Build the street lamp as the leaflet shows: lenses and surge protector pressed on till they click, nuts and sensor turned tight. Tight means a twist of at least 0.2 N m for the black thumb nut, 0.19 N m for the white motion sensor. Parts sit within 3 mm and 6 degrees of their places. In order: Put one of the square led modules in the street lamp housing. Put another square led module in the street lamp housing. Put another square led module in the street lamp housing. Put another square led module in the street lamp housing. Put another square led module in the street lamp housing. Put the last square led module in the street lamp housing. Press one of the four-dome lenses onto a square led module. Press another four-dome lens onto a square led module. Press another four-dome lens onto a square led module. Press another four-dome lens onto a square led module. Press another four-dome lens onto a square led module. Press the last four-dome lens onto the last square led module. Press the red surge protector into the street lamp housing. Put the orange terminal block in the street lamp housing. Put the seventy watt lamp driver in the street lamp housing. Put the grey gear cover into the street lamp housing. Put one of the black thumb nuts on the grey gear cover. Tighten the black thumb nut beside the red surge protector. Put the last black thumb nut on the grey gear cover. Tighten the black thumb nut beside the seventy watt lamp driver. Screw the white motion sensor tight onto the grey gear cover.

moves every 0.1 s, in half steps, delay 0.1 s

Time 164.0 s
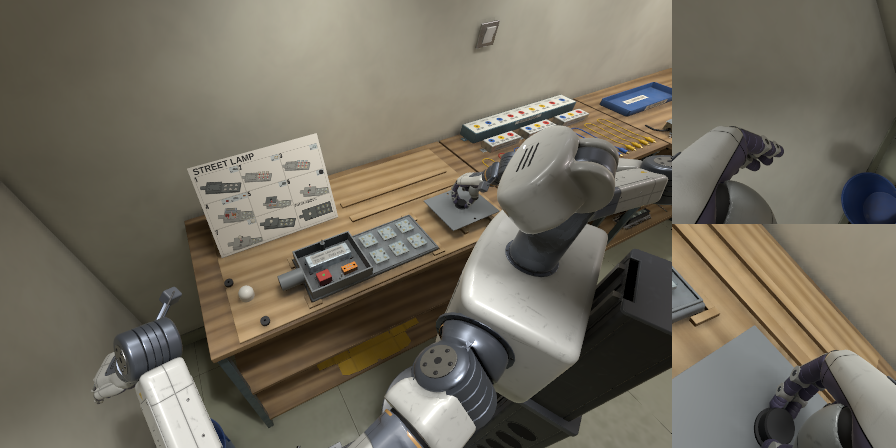C547 R597696459500600500436501577024t515527624i524565625m506566625r490541557l478541551e687631408 L402664303500600500600500495096t515512623i521394624m504394625r487393622l472396602e473647240

R393478516
R392478514r500502499e429518627
R390480510e416516619
R391482504
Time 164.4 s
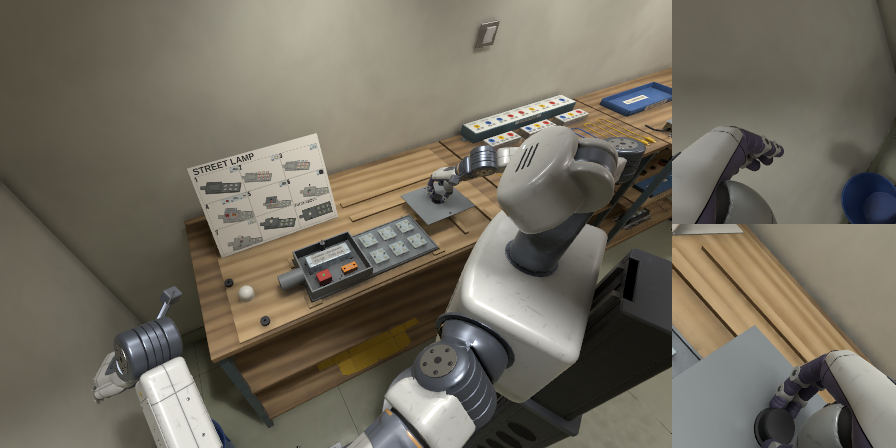C547 R576692462500600500436501577024t515527624i524565625m506566625r490543556l478542551e674635434 L402664303500600500600500495096t515512623i521394624m504394625r487393622l472396602e473648240

R392482498
R392484492
R391482485
R394484478
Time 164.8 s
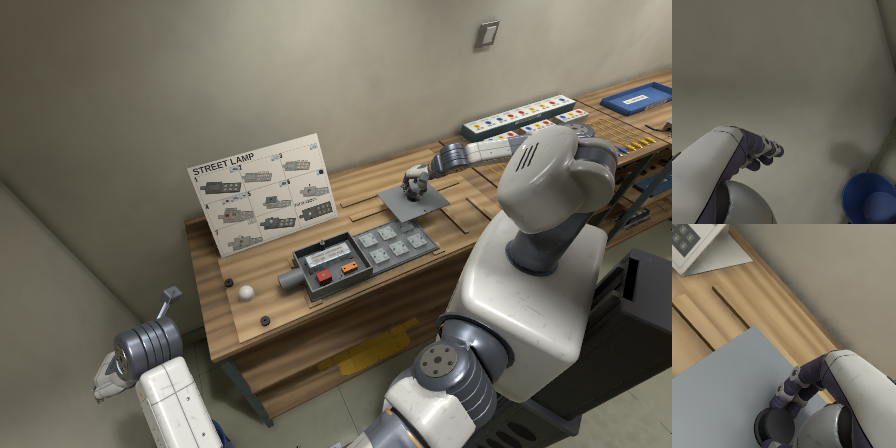C547 R554689461501600500436501577024t515527624i524565625m506566625r490543556l478542551e653634453 L402664303500600500600500495096t515512623i521394624m504394625r487393622l472396602e473647240

R395484470
R400486460e375492552
R401486454e372486542 Le500494498
R406486445
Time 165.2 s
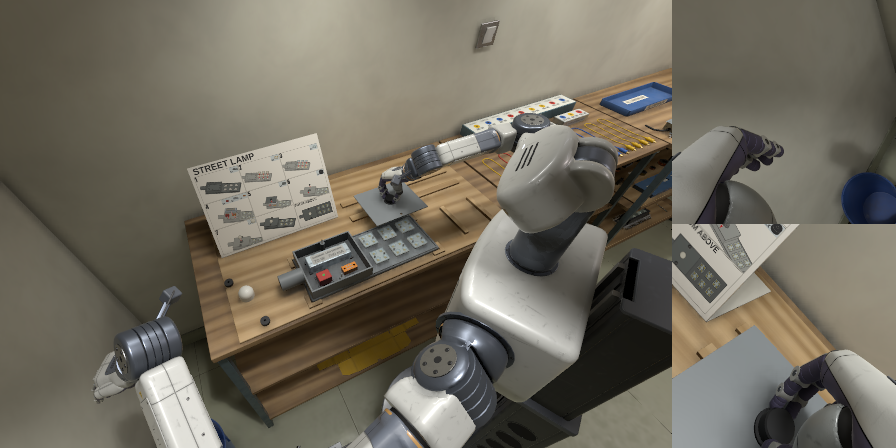C547 R534687454501600500436501577024t515527624i524565625m506566625r490543556l478542551e629633464 L402664303500600500600500495096t515512623i521394624m504394625r487393622l472396602e473646239

R410486439
R413486432
R418490426
R425492421
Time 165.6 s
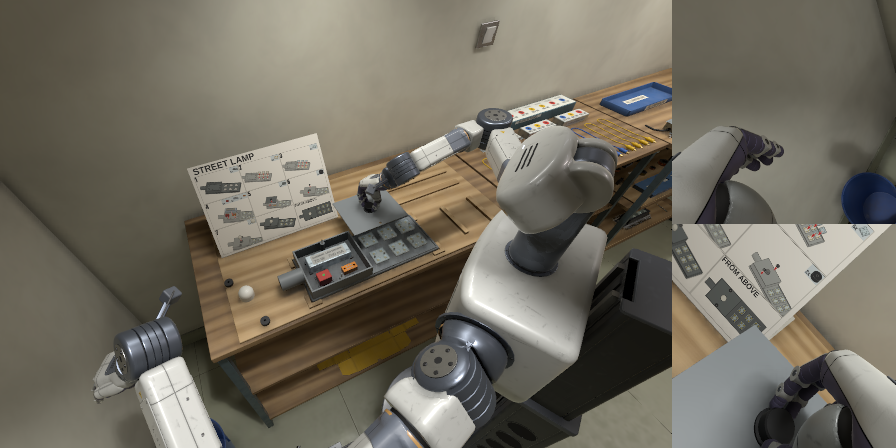C547 R517685441501600500436501577024t515527624i524565625m506566625r490543556l478542551e604632466 L402664303500600500600500495096t515512623i521394624m504394625r487393622l472396602e473646239

R429492415500500500500e379484484
R434492412e380476474
R436494410e383478466
R442496409
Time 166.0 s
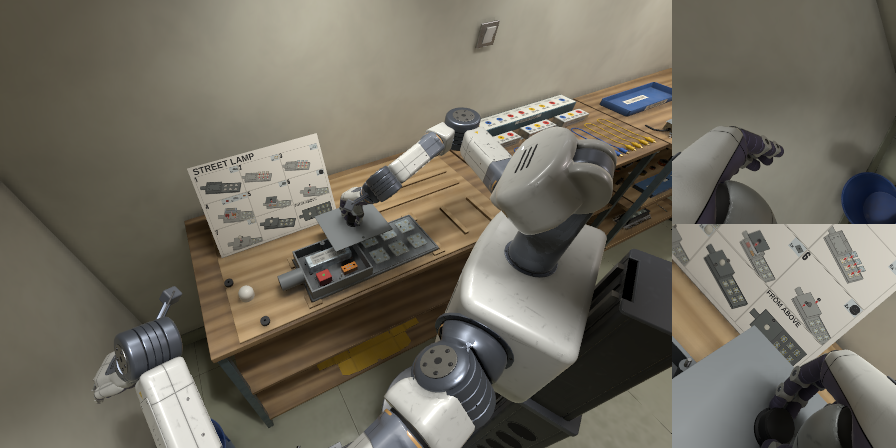C547 R503684424501600500436500577024t515527624i524565625m506566625r490543556l478542551e580628462 L402664303500600500600500495096t515512623i521394624m504394625r487393622l472396602e473647239

R444500405
R450504408
R455506414
R465510434
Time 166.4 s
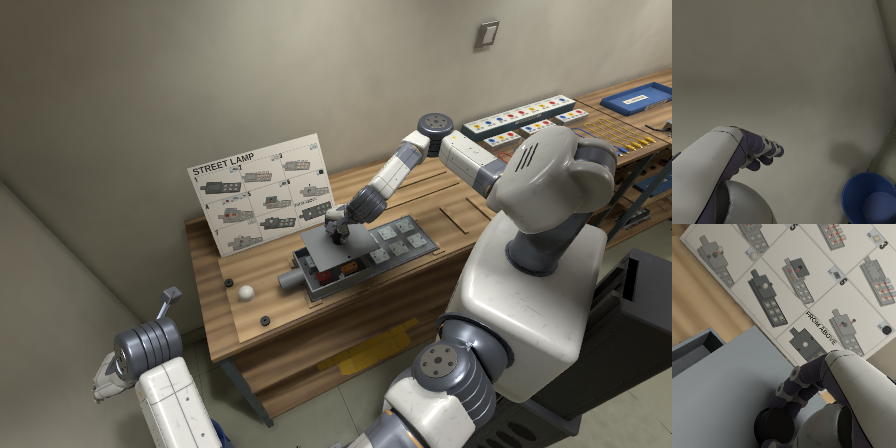C547 R493685406501600500436501577024t515527624i524565625m506566625r490543556l478542551e560629452 L402664303500600500600500495096t515512623i521394624m504394625r487393622l472396602e473646239

R477514453
R489512477
hold
R500498500500502500500
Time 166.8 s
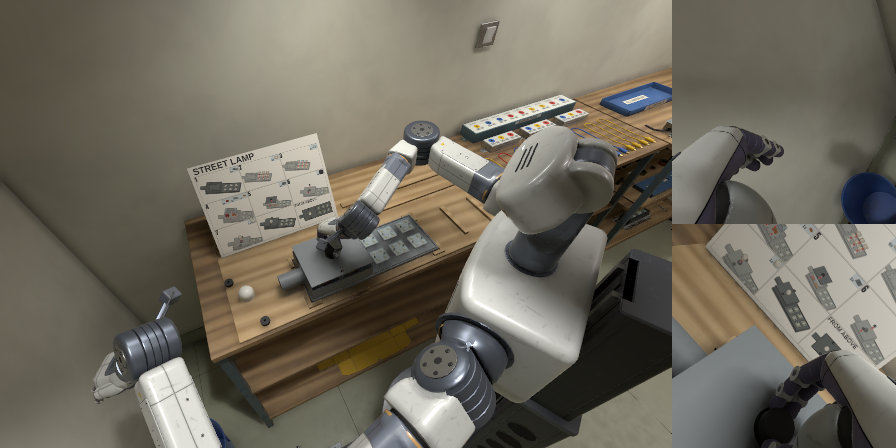C547 R490687400501600500436500577024t515527624i524565625m506566625r490543556l478542551e554630448 L402664303500600500600500495096t515512623i521394624m504394625r487393622l472396602e473646239

hold
hold
R500502502
R500506502500498502500
R500512502
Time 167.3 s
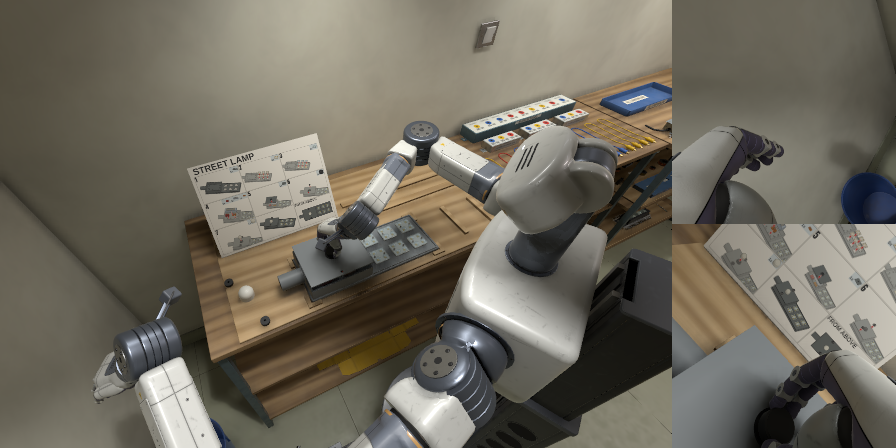C547 R490688400501600500437501577024t515527624i524565625m506566625r490543556l478542551e554631448 L402664303500600500600500495096t515512623i521394624m504394625r487393622l472396602e473646239

R500514500
R502516500
R504516500
R504514500
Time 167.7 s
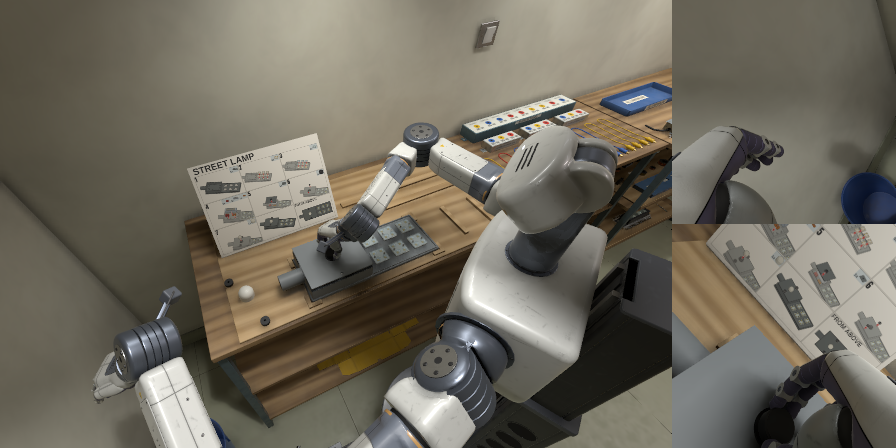C547 R490691400500600500436500577024t515527624i524565625m506566625r490543556l478542551e554633448 L402664303500600500600500495096t515512623i521394624m504394625r487393622l472396602e473646239

R502510500
hold
R502502502
R502500502
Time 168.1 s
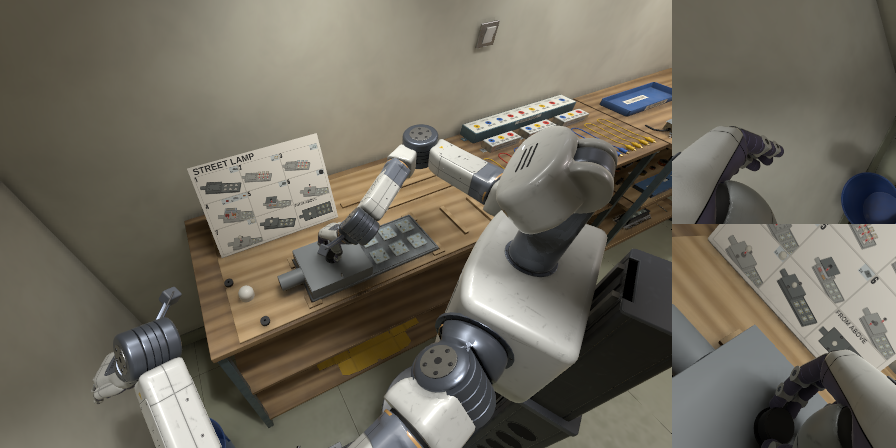C547 R490693400500600500436500577024t515527624i524565625m506566625r490543556l478542551e554633448 L402664303500600500600500495096t515512623i521394624m504394625r487393622l472396602e473646239

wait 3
Li501500500r500508501l500501501
Li502500500m501500500r500538496l502520507
Lm502500500r502563471l505552498
Li502500500r502554450l507563471
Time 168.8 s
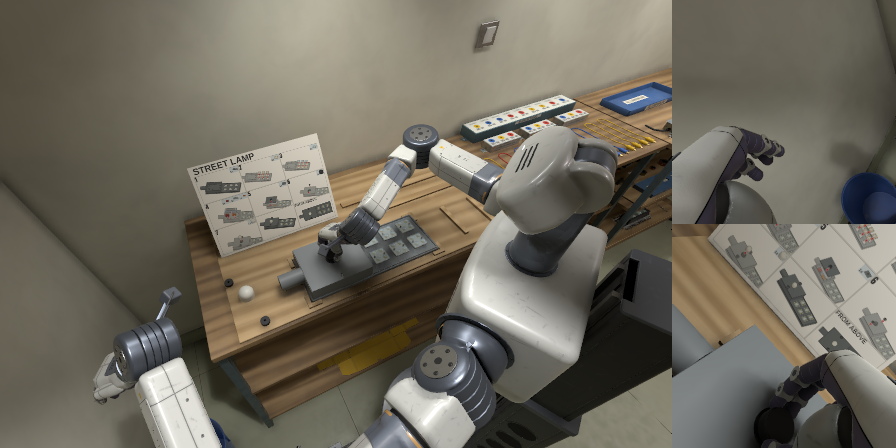C547 R490693400500600500436500577024t515527624i524565625m506566625r490543556l478542551e555633448 L402664303500600500600500495096t515512623i523395624m505394625r487433616l474419609e473646239

Lr502527451l505542452
Lr501505472
Ll500500482
hold
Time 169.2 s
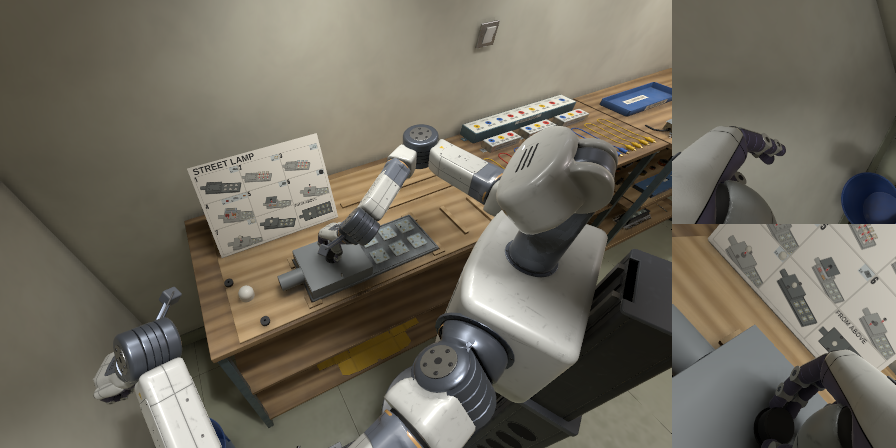C547 R490693400500600500436500577024t515527624i524565625m506566625r490543556l478542551e555633448 L402664303500600500600500495096t515512623i524395624m506394625r490460567l478461562e473646239

Rt502514496i499492498m500493497 L507504509t500489501i500515501m500512500r500500499l501500498
Rt501500500i500499500m500499500 L521514527500496500500t500488501
R502498502t500498500i500502500m500502500 L538528551500492500500t500487501i500513500m500512500
R502496500t500496500i500504500m500504500 L556540573500484500500t500488500i500510500m500512500
